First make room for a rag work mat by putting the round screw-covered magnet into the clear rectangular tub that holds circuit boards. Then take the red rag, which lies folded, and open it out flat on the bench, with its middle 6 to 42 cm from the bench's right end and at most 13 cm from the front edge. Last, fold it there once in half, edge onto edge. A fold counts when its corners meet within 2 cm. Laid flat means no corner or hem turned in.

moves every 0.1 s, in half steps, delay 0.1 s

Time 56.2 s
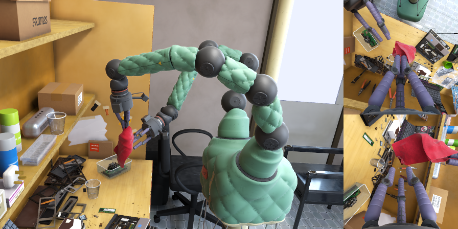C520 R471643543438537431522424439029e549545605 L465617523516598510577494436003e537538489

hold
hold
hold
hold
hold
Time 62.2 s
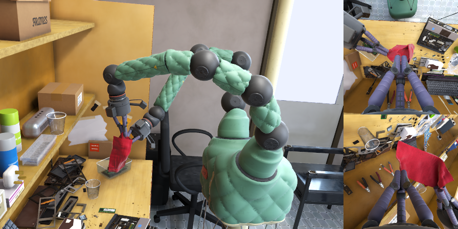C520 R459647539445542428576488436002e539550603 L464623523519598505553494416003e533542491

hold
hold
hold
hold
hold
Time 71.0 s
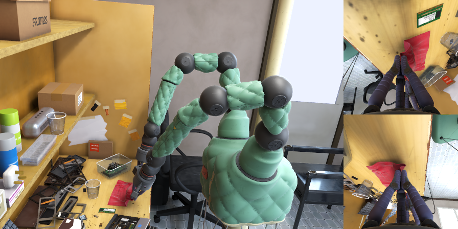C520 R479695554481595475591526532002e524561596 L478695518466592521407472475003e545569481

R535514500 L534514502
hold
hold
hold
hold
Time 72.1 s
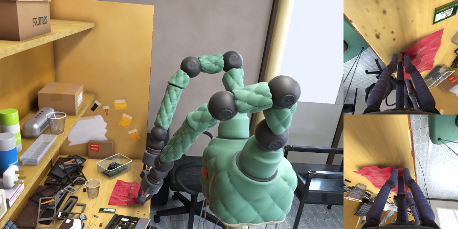C520 R485699554481595475591527531016e530564596 L485699518466592521408471475016e551572482

R504476501484554501516 L533488486511476496509
R499478496484554501500 L524488490513472496500
R495484495488542500500 L513490494511476496500
R495490495492528501500 L502492498509480498500
R496492497494522501500 L498494502507480497500
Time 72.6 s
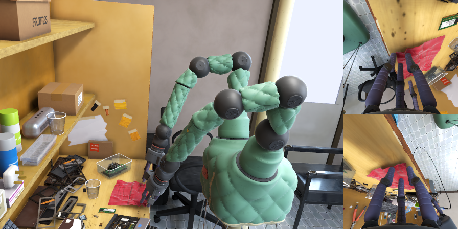C520 R486695555473593474596528501032e540564596 L490697516465591522411475461025e555569479

R498492498494520501500 L500494502507480497500
R500492498496520501500 L500494502507482497500
R500490498496520501500 L500492502507482497500
R499490496496522501500 L500494502509482498500
R499490496494524501505e494494499 L500494502509480498503e494496499
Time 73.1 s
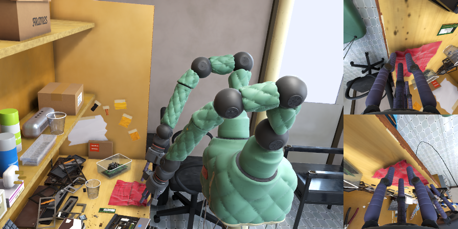C520 R485694555469592474595527484032e543563596 L490696516464591521417479447025e555569479

R499492496493526503500e490492498 L500494502511476496500
R497488495491530502500e486488497 L497490504511474496500
R495498493487536502500e487500495 L495492503511470496500
R496496491486542501500 L499494504511470496500
R494488489485544503503 L497490504513468496503
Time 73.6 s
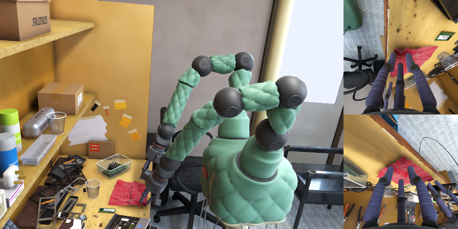C520 R485692555466591476592527470037e542562595 L489696517462590521428486432028e555568480

R494484491485544503500 L497488504520454493500
R495486493487538502500 L493484505526438491503
R497488495490526500500 L493482507530426489500
L490482508533422488504
R502496498498506500500 L492482511533420488500
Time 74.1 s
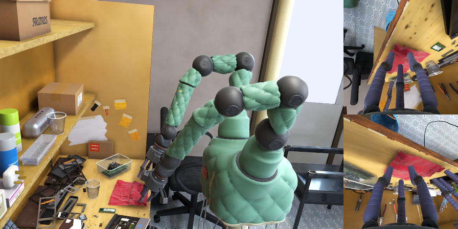C520 R484690553459588478580524445040e543561594 L487693518460589521458502409037e556567481

R502496500 L490482508530422489500
L493484507526436491500
L495488505520452493500
R502498500 L499492504513470496500
hold
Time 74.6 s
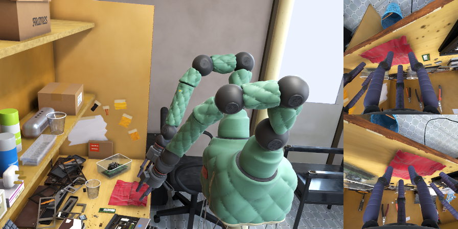C520 R484690553459588478579523444040e543561594 L485691519457589518504522402039e556566482

L502496500
hold
hold
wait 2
R491500494500500500487e478502498 L489500504500500500489e473500503
R476504487500500500460e457506492 L472504507500500500461
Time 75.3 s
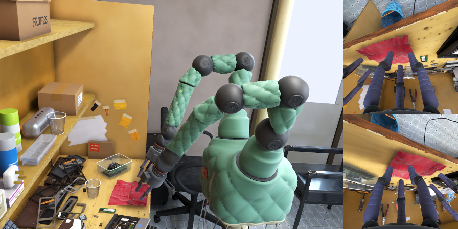C520 R484690553458588478579523444040e543561594 L485690520457588518508523403039e556566483

R455512478e433510486 L450512515
R444520473e424522480 L436520517
R453532477e440534481 L446534515
R472542485e462548483 L468544510
R491544494e484550489 L489544504
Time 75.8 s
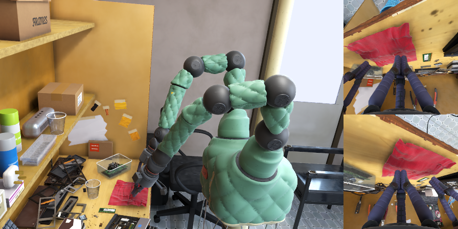C520 R474695549459589479579523444002e531565591 L475695522457589518508523403002e544571485

R500540500e491544494 L500538500
R502526509e496530501 L502524490
R501512518e496514509 L504514480
R501502527e495504515 L503502472
R501494529e497496518 L503494472
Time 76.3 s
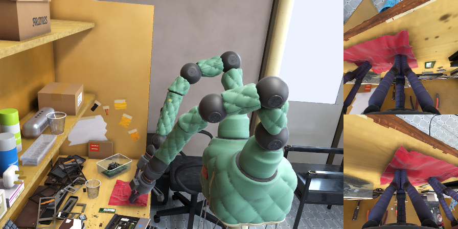C520 R474702550459588478579523444002e530571591 L474702522457588518508523403002e544576485

R502482521e499486514 L504482478
R504466509500500500523e498470510 L506466489500500500523
R523444494 L522444502
R544434482500500500538 L543434512500500500538
R555444476 L552442516
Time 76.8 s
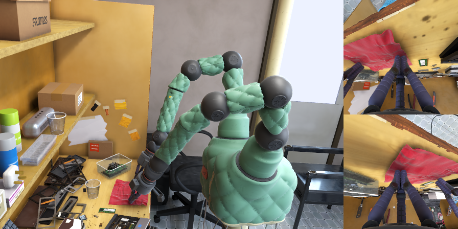C520 R474697553459588478579523444002e531566594 L475698518457588518508523403002e546572482

R551462477 L550462515e526464503
R535482484 L533482510
L515494505
hold
hold
